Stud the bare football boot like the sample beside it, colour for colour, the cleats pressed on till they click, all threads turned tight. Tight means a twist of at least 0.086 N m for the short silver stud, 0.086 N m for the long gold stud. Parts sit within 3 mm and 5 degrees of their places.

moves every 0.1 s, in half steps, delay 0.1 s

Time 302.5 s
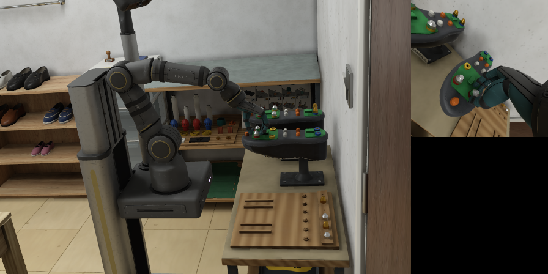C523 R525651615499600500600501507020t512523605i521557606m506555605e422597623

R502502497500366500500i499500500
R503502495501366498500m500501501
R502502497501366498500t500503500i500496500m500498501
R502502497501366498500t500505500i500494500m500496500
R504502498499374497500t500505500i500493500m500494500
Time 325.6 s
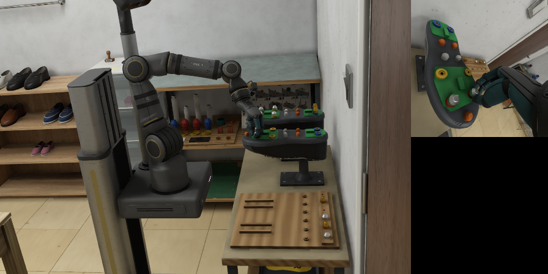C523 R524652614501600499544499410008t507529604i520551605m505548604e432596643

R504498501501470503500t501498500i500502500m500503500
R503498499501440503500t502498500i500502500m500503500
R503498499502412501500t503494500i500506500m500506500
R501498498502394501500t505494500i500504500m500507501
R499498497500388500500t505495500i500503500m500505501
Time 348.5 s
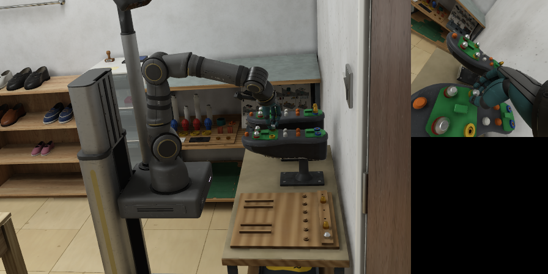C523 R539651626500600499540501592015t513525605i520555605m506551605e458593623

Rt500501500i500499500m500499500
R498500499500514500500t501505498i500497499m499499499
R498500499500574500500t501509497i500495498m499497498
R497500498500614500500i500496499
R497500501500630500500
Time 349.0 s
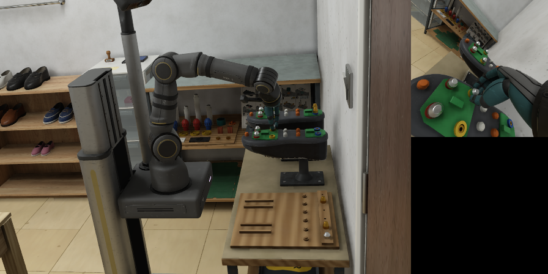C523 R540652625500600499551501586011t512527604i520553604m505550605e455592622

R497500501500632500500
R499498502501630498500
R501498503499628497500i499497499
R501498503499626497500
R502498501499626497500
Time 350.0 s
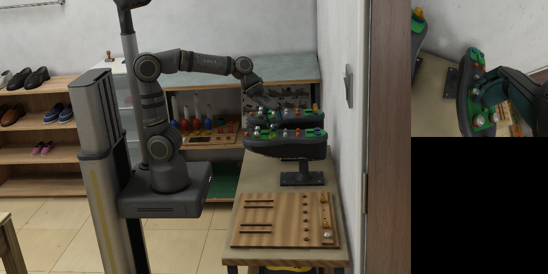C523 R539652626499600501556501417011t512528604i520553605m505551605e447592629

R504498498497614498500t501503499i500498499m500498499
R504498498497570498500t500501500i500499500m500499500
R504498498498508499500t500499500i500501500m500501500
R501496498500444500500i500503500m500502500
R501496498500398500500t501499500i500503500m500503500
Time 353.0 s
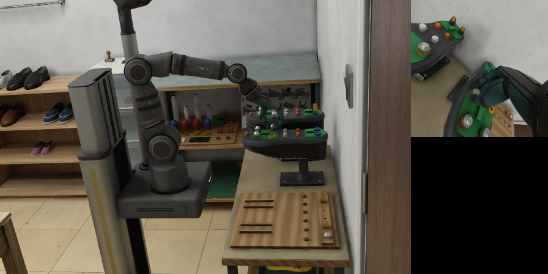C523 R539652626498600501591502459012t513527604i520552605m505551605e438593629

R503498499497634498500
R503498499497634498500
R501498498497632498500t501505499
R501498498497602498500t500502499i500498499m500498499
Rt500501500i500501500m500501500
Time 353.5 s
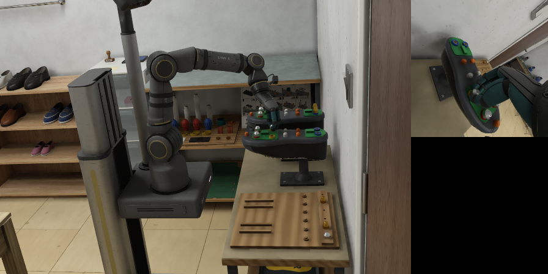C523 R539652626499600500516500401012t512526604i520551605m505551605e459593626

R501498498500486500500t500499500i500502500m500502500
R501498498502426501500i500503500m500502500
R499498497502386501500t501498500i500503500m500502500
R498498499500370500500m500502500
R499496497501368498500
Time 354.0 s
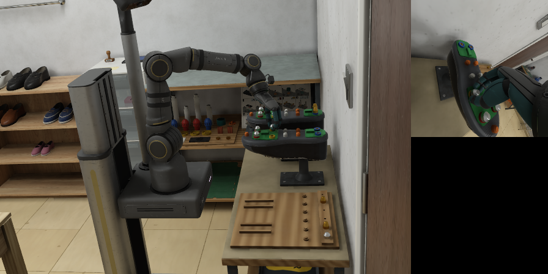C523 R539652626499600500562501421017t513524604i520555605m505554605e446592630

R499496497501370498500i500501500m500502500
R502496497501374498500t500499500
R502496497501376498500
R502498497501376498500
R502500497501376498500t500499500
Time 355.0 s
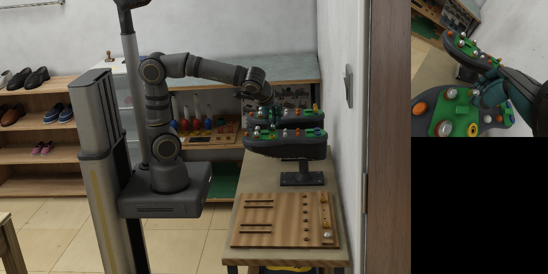C523 R539651626499600499547501588015t513525604i520553605m505553605e456592622

R501502498503426499500t500504500i500495500m500495500
Rt500501500i499500500m500499500
R498500499t500504499i499498499m500498499
Rt501508497i499497498m500497498
R498500499500500500500t500506498i500498499m500498498
R500500500500516500500t500505499m500498499
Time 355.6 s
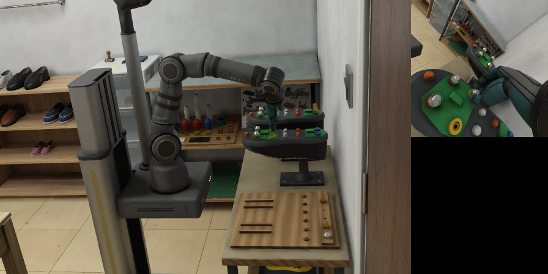C523 R540652626500600500516500599012t513526604i520552605m505551605e465594624

R500500500498560499500
R498500499498602499500
R498500499500626500500
R498500499500630500500
R500500500500630500500t502506498i499497499
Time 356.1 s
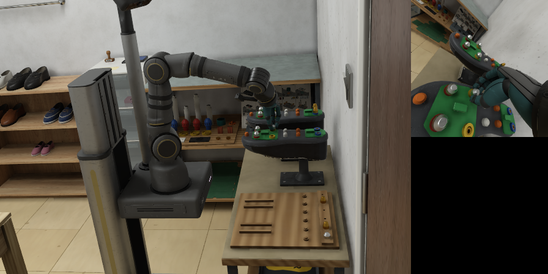C523 R539652626499600499562501578012t512527604i520552605m505551605e451592621

R500500500499628497500m500496498
R500498500499626497500i499496499
R502498501499624497500
R502500501498626499500
R502500501498630499500
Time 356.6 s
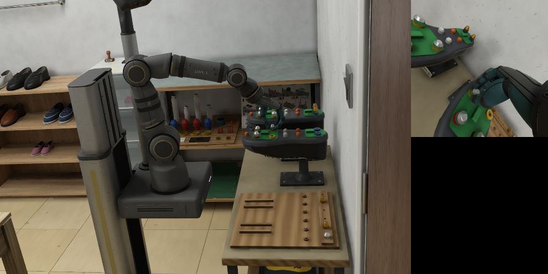C523 R539652626499600501598501482012t512527604i520552605m505551605e436593628

R503500499498634499500
R503498499498636499500
R503498499498636499500
R503498499498628499500t502505499i500497499m500497499
R504498498497588501500t501502500i500499500m500499500
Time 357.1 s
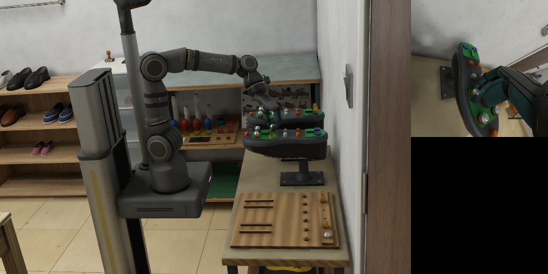C523 R539652626500600501536501407012t512527604i520552605m505551605e456592627

R501498498497536501500t500499500i500501500m500501500
R501498498499468502500t500499500i500502500m500501500
R499498497500414500500t500498500i500503500m500502500
R499498497500380500500
R498496499500370500500m500502500e388502522
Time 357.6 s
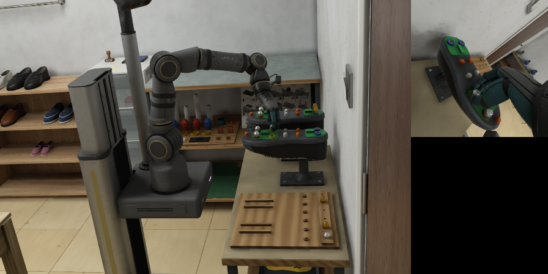C523 R539652626500600500540501409016t512525604i520554605m505553605e449592629

R499496497500368500500m500502500
R501496498501370498500t501499500i500501500
R502496497501374498500
R502496497501376498500t501498500m500501500
R503498495500376500500
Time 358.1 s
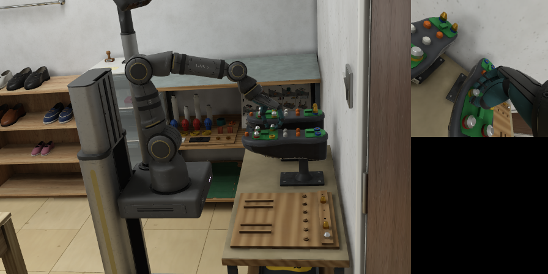C523 R539651626499600500599501485019t512524604i520556605m505555605e436593625

R502502497500374500500
R504502498501372498500
R504502498501370498500m500499500
R504500498502368497500t500505500i500496500m500495500
R504500498501366498500
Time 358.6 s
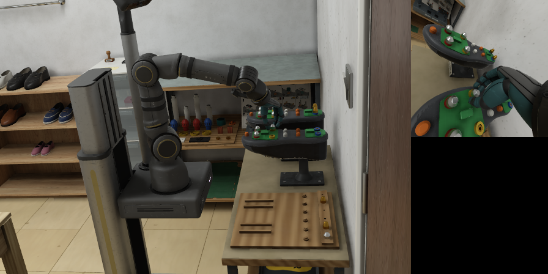C523 R539652626499600499568501574020t512522604i520556605m505556605e452592621

R502500497501394498500i500496500m500495500
R501502498503440499500t500499500i500496500m500495500
R498502499500506500500t500499500i500501500m500494500
R498502499500568500500t500503499i500499500m500499499
R497500498500610500500t501509498i499498499m500499498
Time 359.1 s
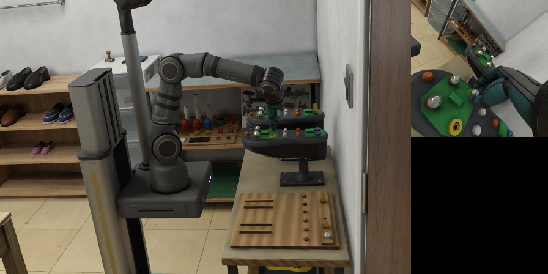C523 R540652626500600500525500597014t513524605i520552605m505549606e460593623

R497500498500630500500t501510498i499497499m500498498
R498500499500634500500i499497499m500496498
R500498500498632499500t502507498
R500498500499628497500t502506498m499494498
R502498501499624497500
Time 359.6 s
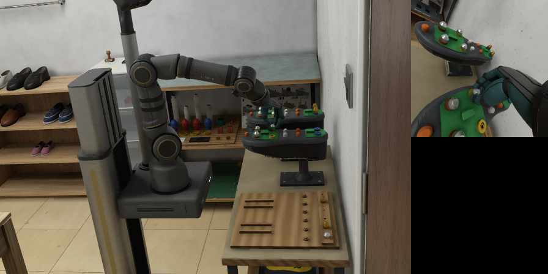C523 R539652626498600500594502533012t512528604i520552605m506552606e438593621

R502498501499624497500
R503498499498626496500
R503498499497628498500
R503498499497632498500
R503498499497634498500
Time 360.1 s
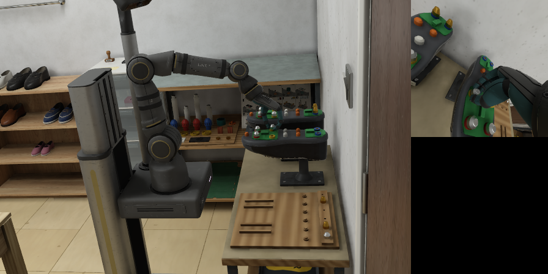C523 R539652626498600501581502441011t513527604i520552605m505551605e442592630

R503498499498634496500
R501498498498620496500t500504499i500497499m500497499
R501498498498578499500t500501500i500499500m500499500
R501498498498524499500t500499500i500501500m500501500
R501496498500456500500i500502500m500502500
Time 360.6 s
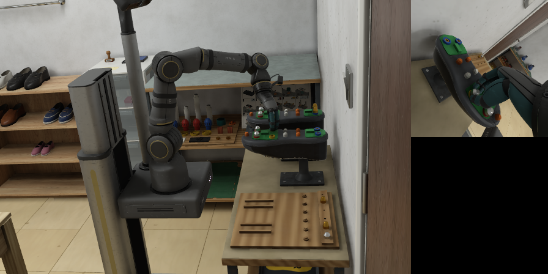C523 R539652626500600500510500400013t512526604i520552605m505551606e461593626

R501496498500404500500t501498500i500503500m500502500
R499496497500376500500i500503500m500503500
R499496497500368500500t500498500
R499496497500370500500t500499500m500503500
R501496498501372498500t500499500
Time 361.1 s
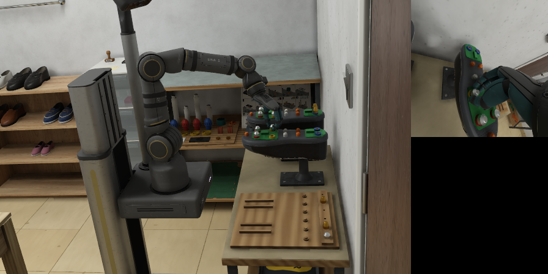C523 R539652626499600500576501435018t513524604i520555605m505554606e440593630

R501496498501374498500
R502498497501376498500t500499500m501501499
R502500497501376498500
R502502497501374498500
R502502497501370498500
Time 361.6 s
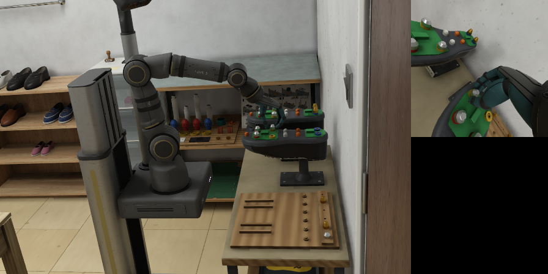C523 R539651626499600500597501526020t513523604i520556605m505556605e439592621

R504500498501368498500t500501500i500499500m500499500
R504500498501366498500t500504500i500495500m500496500
R504500498501368498500
R501502498501404498500t500504500i500495500m500496500
R501502498t500499500i500495500m500496500
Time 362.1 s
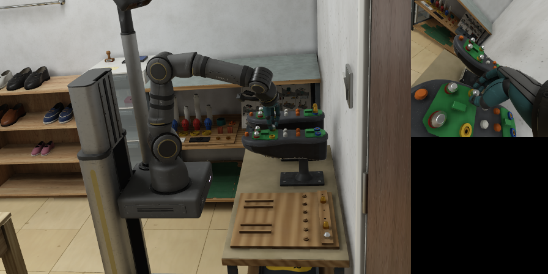C523 R540652626500600499529501596015t513525604i520552605m506553605e463594624

R498502499500520500500i500500499m500496500
R498500499500578500500t499500500i500498499m500500501
R498500499500616500500t500506499i499497499m500500499
R499500497500630500500t501510498i499495499m500497498
R499500497500632500500
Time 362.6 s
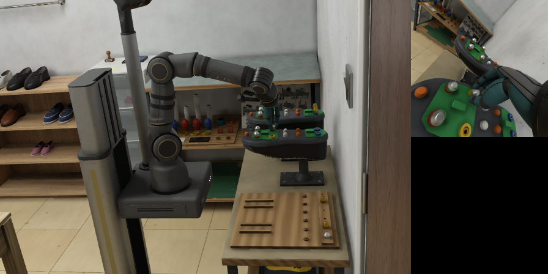C523 R539652626499600499562501579013t512526604i520551605m506552605e449592620

R501498498499630497500i499495499
R501498498499626497500t501506498
R501498498499624497500
R501498498499624497500i499494498
R501498498498626499500
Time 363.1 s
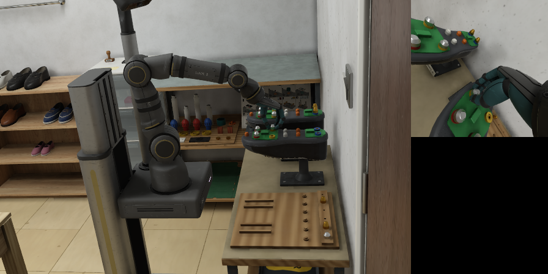C523 R539652626499600500600501502012t512527604i520551606m506552605e436593623

R501498498498628499500
R501498498498632499500
R501498498499634497500
R501498498499636497500
R501498498499614497500t501504499i499497499m500498499
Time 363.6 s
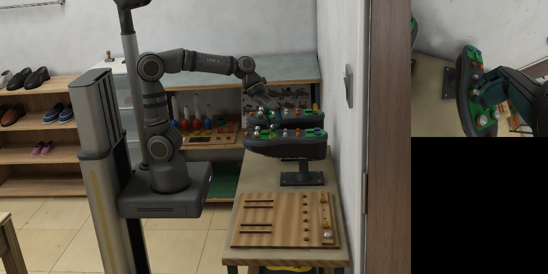C523 R539652626499600500547500412011t512527604i521550605m506552605e453592628

R501498498498570499500t500501500i500499500m499500500
Rt500499500i500501500m500501500
Rt500499500i500502500m500502500
Rt500498500i500503500m501503500
Rt500498500i500503500m500503500
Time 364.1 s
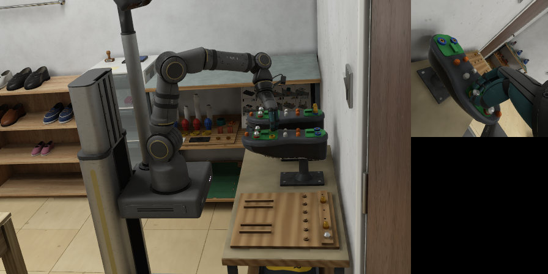C523 R540652626500600499507499400015t512525604i521552606m506554605e462593626

Ri500503500m500502500
Rt501499500i500504500
R499500497502480501500
R499500497502436501500t501499500i499501500
R499498497502396501500i499500500
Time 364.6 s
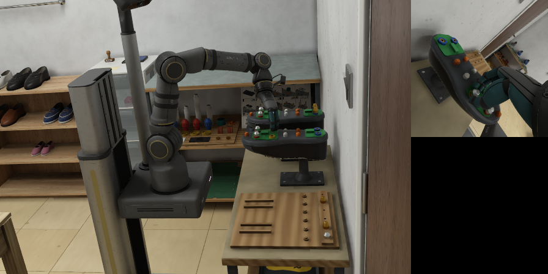C523 R540652626500600500515500401020t512523604i521556606m506556605e458593627

R498496499500374500500
R498496499500368500500
R501496498501370498500
R502496497501372498500
R502496497501376498500
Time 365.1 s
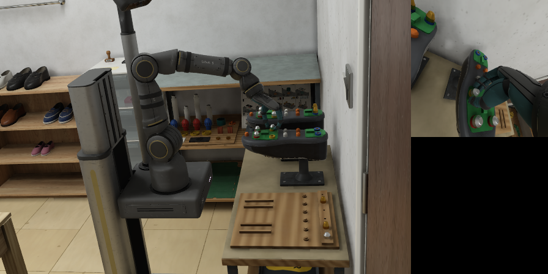C523 R539652626499600501589501455021t513523604i520556606m506556605e437593629

R502498497499376497500
R502500497501376498500
R502502497500374500500
R502502497501370498500
R504502498501366498500t500502500i500497500m500497500
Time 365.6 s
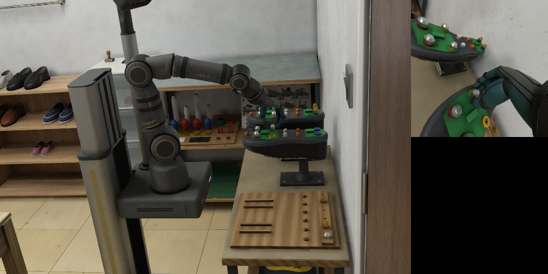C523 R539652626498600500588501548021t513523604i520556606m506556605e444592620

R504500498501366498500t500505500i500494500m500495500
R504500498501374498500
R501500498503412499500t500504500i500494500m500495500
R501502498503464499500t499500500i500498500m499499500
R498502499500532500500t500504499i499497499m499498499
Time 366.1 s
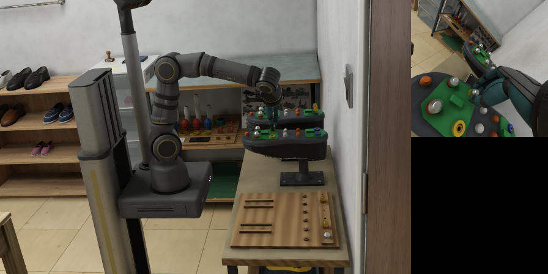C523 R540652626500600500519500598013t513526605i520551606m506551606e465594624

R498502499500588500500t501509497i499495498m499497498
R497500498500620500500
R498500499500630500500i499494498m500496499
R500498500500632500500
R500498500498630499500
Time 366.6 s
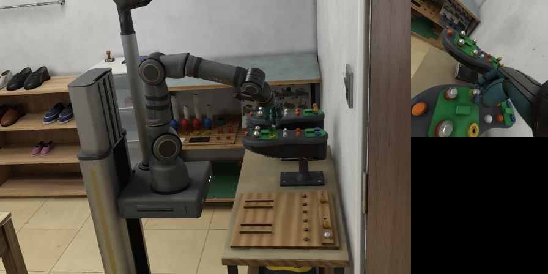C523 R539652626499600500579501561011t512527604i520551606m505551605e443592620

R500498500499626497500
R500498500499624497500
R500498500498624499500
R501500498498626499500
R501500498498628499500
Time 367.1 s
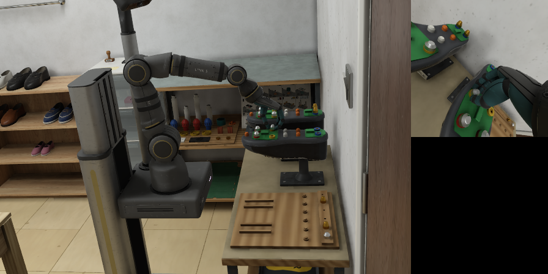C523 R539652626499600501595501469011t512527604i520551606m505551606e437593629

R501498498498632499500
R503498499497634501500
R503498499497634501500
R501498498496606499500t501503499i499497499m500498499
R501498498498560499500t500501500i500501500m500501500
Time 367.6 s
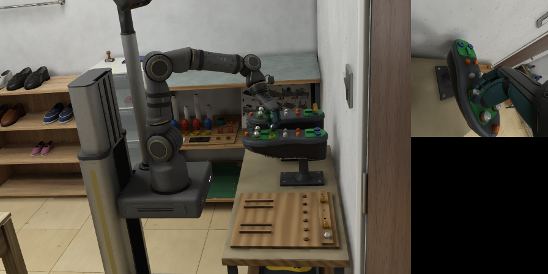C523 R539652626500600501525501403011t512527604i520551606m505551605e459593626

R501498498498494499500t500499500i500502500
R499498497500432500500t500499500i500502500m500502500
R499498497499390502500t500498500i500503500m500502500
R498496499499372502500t500498500i500503500m500503500
R499496497500368500500e400504511
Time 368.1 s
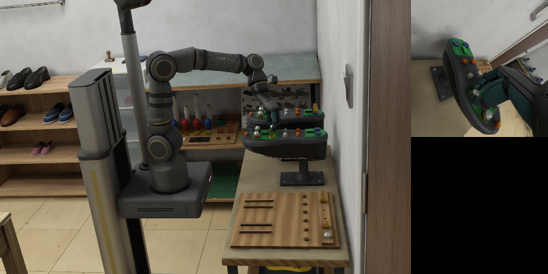C523 R539652626499600500551500414016t512524604i520554606m505553606e446592630

R501496498501370498500i500503500m500503500
R501496498501372498500t501500500i500502500
R502496497501376498500t501499501i500501500
R502498497500376500500
R502500497500376500500
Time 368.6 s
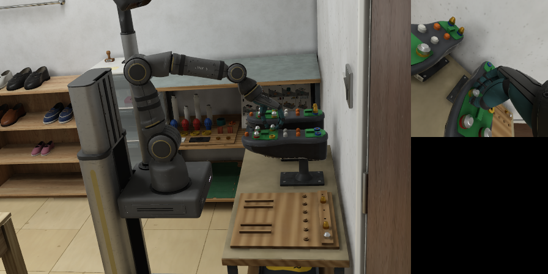C523 R539651626499600500600501496021t512523605i520557606m505557606e436593623

R502502497500372500500
R502502497501370498500
R504502498501368498500t500506500i500495500m500495500
R504500498502366497500t500507500i500494500m500494500
R504500498503378499500t500507500i500494500
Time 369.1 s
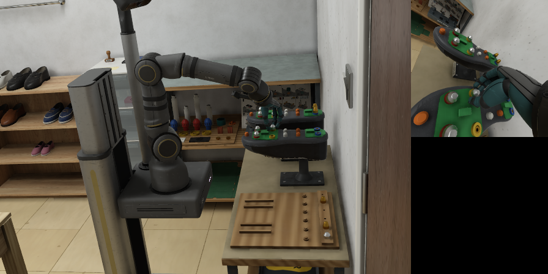C523 R539652626499600499558501582017t513524605i520555606m505555606e455592622

R501500498503420499500t500503499i500494499m500494499
Rt500505498i500498499m500498499
Rt500509497i499496498m500497498
Rt500513496i499496498m500497498
R501500498500500500500t500512497
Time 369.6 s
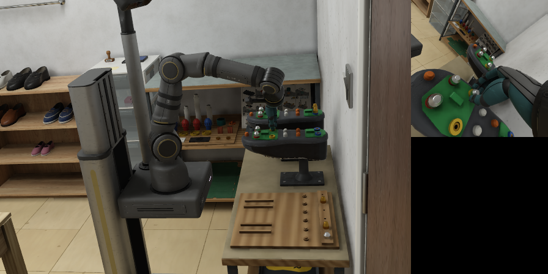C523 R539652626500600500516500599011t513527605i520551605m505551605e465594624

hold
R500500500
hold
Ri499495499m500496499
Rt502518494i498492498m500493497
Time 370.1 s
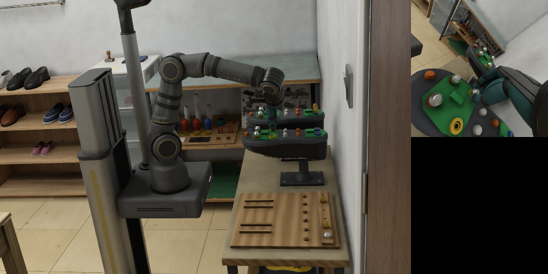C523 R539652626500600500516500599011t513528605i521551605m505551605e465594624

Rt502523490i498489496m500490495
R500500500500502500500t502524490
R500500500500504500500
R500500500500520500500m499490496
R500500500500542500500
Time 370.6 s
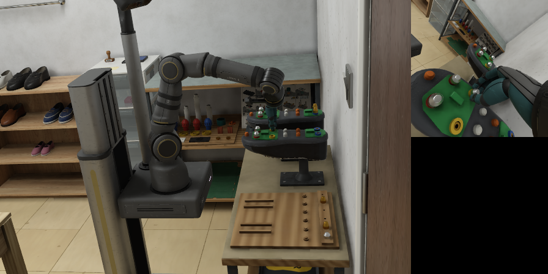C523 R540652626500600500517500599009t513528605i521550605m506551605e465594624

R500500500500558500500
R500500500500566500500
R500500500500568500500
R500500500500570500500
R500500500500570500500t505523490
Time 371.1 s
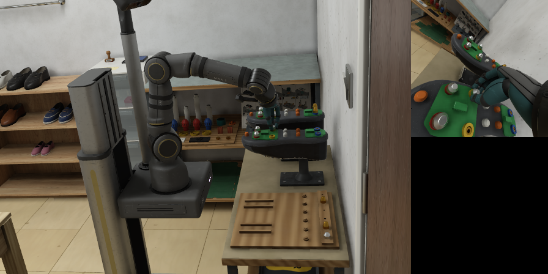C523 R539652626500600500560500580009t512529605i521550605m505551605e450592621

R502500501500570500500
R502500501500570500500
R502500501500570500500
R502500501500570500500
R503500499500570500500
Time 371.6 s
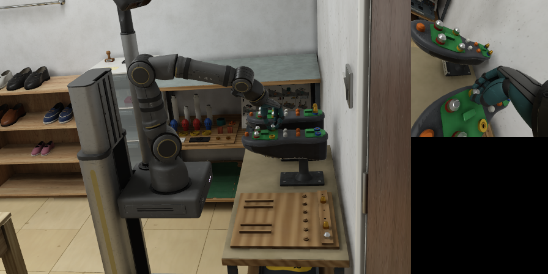C523 R539652626500600500593500537009t512529604i521550605m505551605e438592620

R503500499500570500500
R503500499500570500500
R503500499500570500500
R503500499500570500500
R503500499499570502500
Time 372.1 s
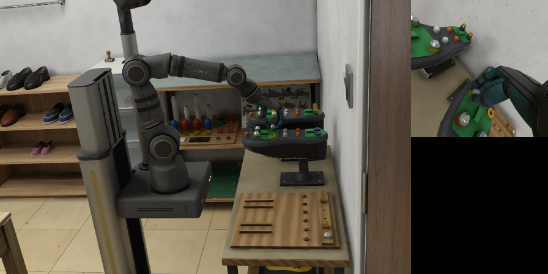C523 R539652626500600500599500484009t512529604i521550605m505551605e436593626

R501500498499572502500
R501500498500572500500
R502500497500572500500
R502500497500572500500t507523491i497489496m500488494
R502500497500570500500
